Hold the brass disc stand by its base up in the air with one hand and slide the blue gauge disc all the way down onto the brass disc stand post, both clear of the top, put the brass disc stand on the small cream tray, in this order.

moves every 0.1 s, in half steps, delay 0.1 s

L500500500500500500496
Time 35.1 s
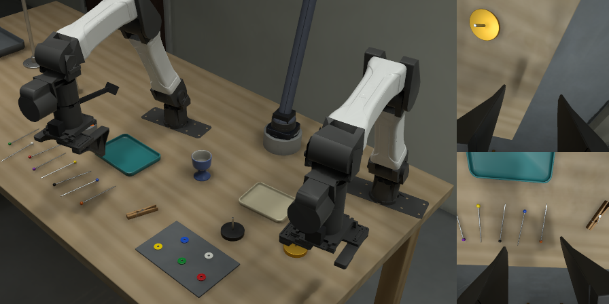C536 R422693519502600502585500448075 L549694442501600502586500448075

R508498498496500497500 L497502508498502501500
R521498497495502494495 L490504520497508504489
R539494494489504486500 L481508543495514507500
R563490492481504478491 L469514566489522510487
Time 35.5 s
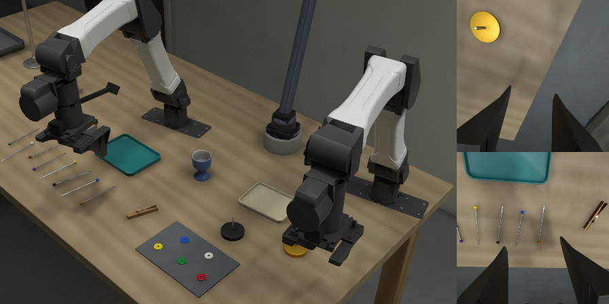C536 R425693518505600499585495447070 L548695445499600500584501445060

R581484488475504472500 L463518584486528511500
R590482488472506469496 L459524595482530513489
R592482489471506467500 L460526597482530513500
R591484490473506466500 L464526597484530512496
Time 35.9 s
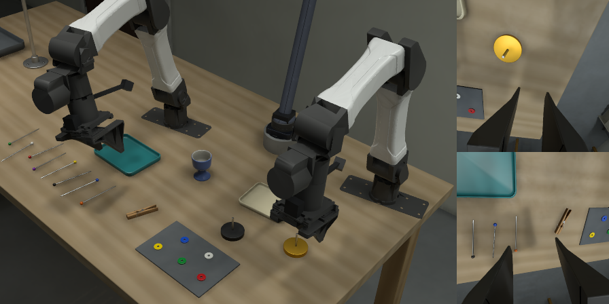C536 R439690516523596484580472447062 L540699460491599492573501431036

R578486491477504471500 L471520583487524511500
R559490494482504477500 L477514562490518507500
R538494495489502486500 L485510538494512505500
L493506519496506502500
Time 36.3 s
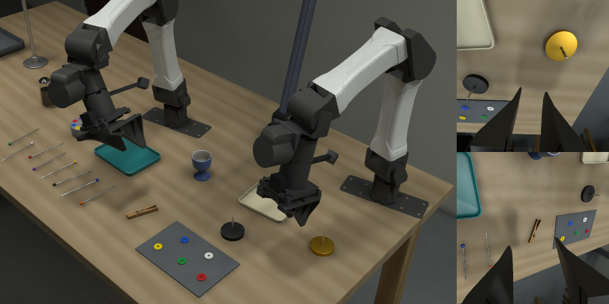C536 R450689515536589472573455449062 L536702472484598487563500422032

hold
hold
L520500504
R504496500 L538500506500500500500
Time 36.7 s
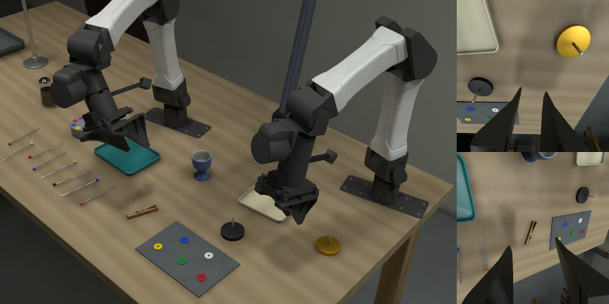C536 R451689515536589472573454450062 L536702473484598487563500422032

L563500507
L579500507
L575500508
L562500508
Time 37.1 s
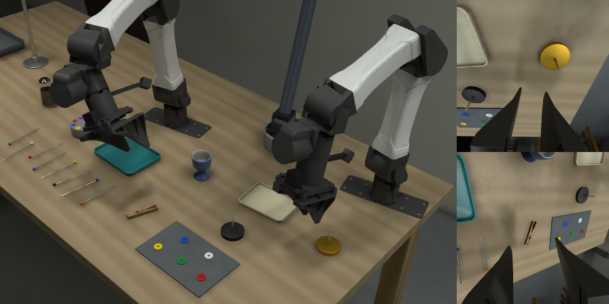C536 R451689515536589472573454450062 L548702474484598487562500422032

L538500506502500499500
hold
hold
L504502505
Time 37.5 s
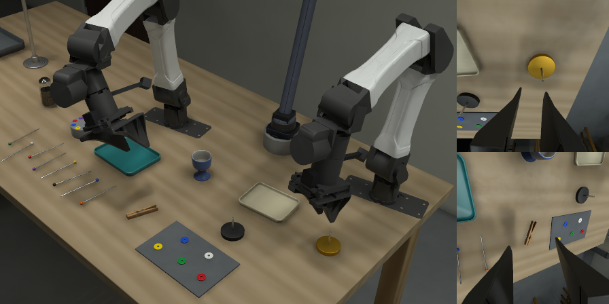C536 R451689515536589472573454450062 L552702474484598487563500422032

R506498499497500499497 L504504505
R515496499496502495500 L506508499499504503500
R528494498491502491500 L507514492495510509497
R548490495485504483497 L510526484491518513500
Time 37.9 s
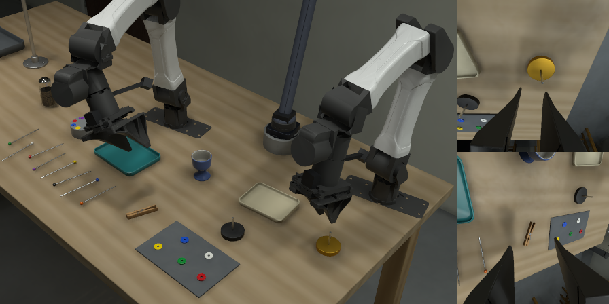C536 R453688515538587470572451450059 L553703474482597487561500421029

R567488492479504475493 L512538483490524516500
R578484491475504470500 L512546488492520511500
R580484491475504470500 L508550494496512506500
R567486492479504475500 L504542500
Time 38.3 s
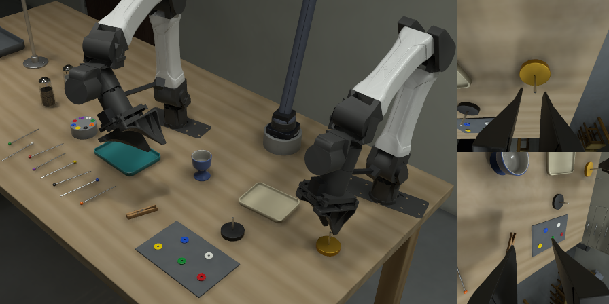C536 R465686513550575458561434456052 L555711471474595485552500414029

R550490494485504483500 L501530502
R530494497490502489500 L499518503
hold
R505498502499500498500
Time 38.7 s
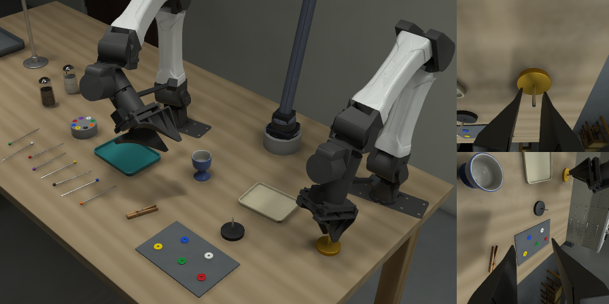C536 R471685512555568452555427460052 L555714471473595484551500414029

hold
hold
R515496499496500495497 L498502496
R530494499493502490494 L498498492
R553492495489502486500 L496496491
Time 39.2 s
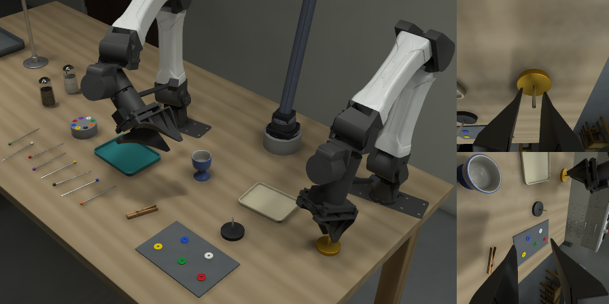C536 R473685512556566450553425461046 L555714471474595485551500414029

R571494490484504481495 L495494489498500501471
R586496485478504473500
R593500482473506466496
R601506478471506463500
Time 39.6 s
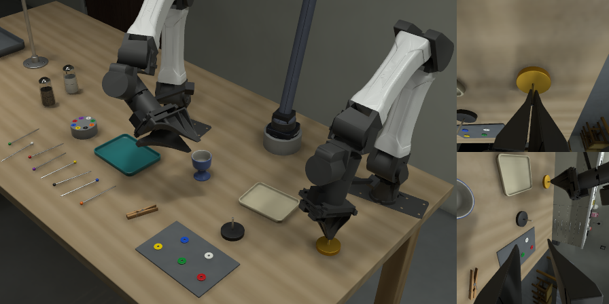C536 R486684509563551442541414469037 L554714471474595485551500414004

R608508475471506463496 L498496496
R613506477470506461500 L496486497498504501500
R611502478469506464496 L495470498496508502500
R607504482472506465500 L491446500496512502500
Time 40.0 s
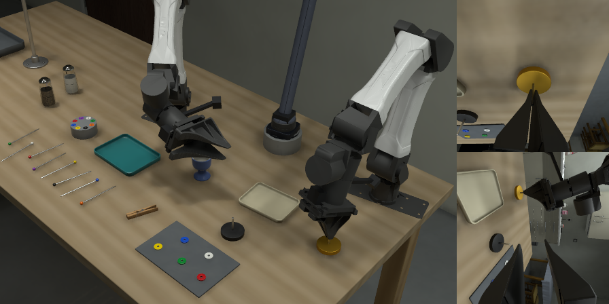C536 R505685504569524432519403485029 L554713471474596486549501413004

R598502486474506468500 L485422501495518504500
R577500490478504473500 L479408503495520504500
R556496491483502479500 L478406509495524504500
R531498496490500489500 L470420517497530504500
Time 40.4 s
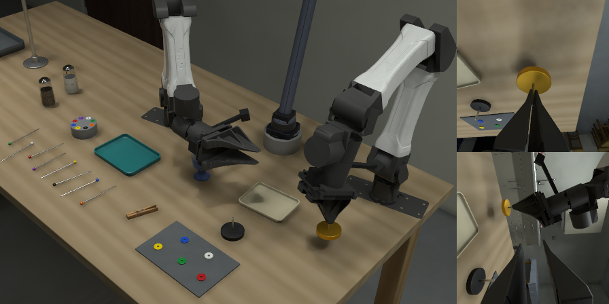C536 R519685501569502428502400498029 L552700473472595489540501408004

L462434527499538503500
L452444534499542503500
L446452539499542503500
L444456540497542504500
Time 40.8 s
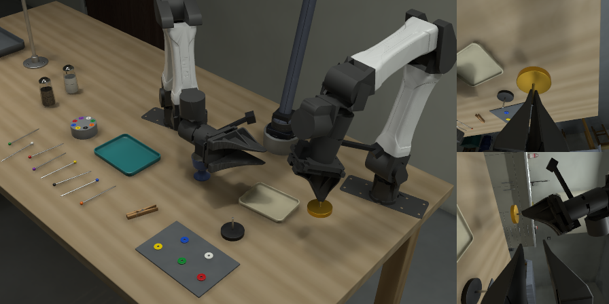C536 R520685501569500428500400500029 L546691479471596496517501402004

L442458541497542504500
L442458541497544504500
L443458543497542504500
L445460542497542504500
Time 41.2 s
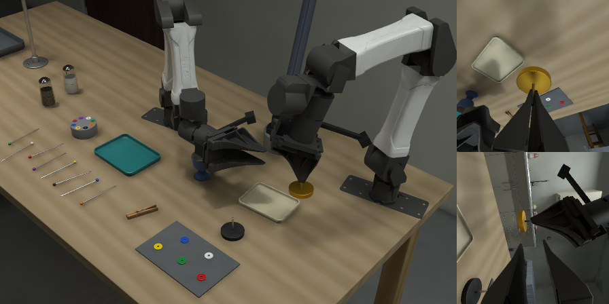C536 R520685501569500428500400500029 L537685486471596503492501400004

L450462539499538503500
L459468531499530503500
L470474521499522503500
L481482511
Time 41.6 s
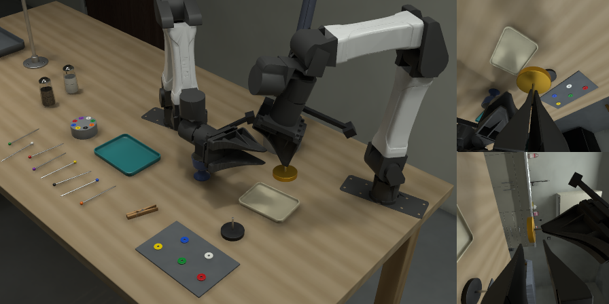C536 R520685501569500428500400500029 L531680492472596509474501404004

hold
hold
hold
R503504501502500495500 L492492506498502505500
R501506502503500492500 L488494512498500505500
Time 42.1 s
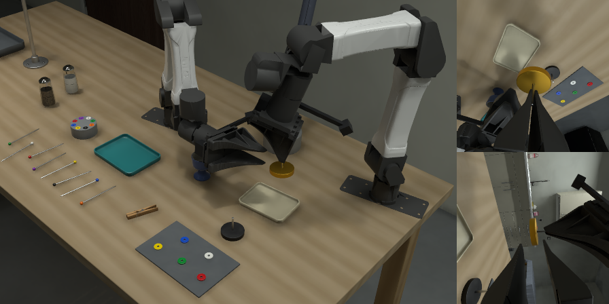C536 R520685501569500428500400500029 L530680493472596509472501404004

R499508503502500490500 L482494522
R500504504503500492500 L476494529
R502504504501500493500 L471494532497500504500
R500502500500500496500 L470494530
